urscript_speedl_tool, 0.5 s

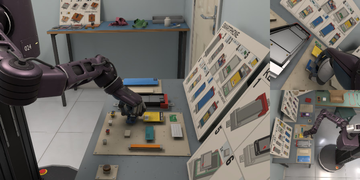R -21 424 720, 1 100 0, 99 -1 -17, 6, tips 14 26 90, 15 52 91, 5 37 56, -8 34 51, -18 33 46. Base. Camera 1234, -1 41 91, 100 4 0

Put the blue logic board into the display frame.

speedl(in_tool([0.106, 0.054, -0.055, -0.01, 0.02, -0.07]), a=5)
rq_move(255)
set_thumb([0.002, 0.002, 0.000])
set_index([0.000, 0.000, 0.000])
set_middle([0.000, 0.002, -0.002])
set_ring([0.000, 0.002, -0.004])
set_little([0.000, 0.002, -0.002])
set_base([0.000, 0.000, 0.000])
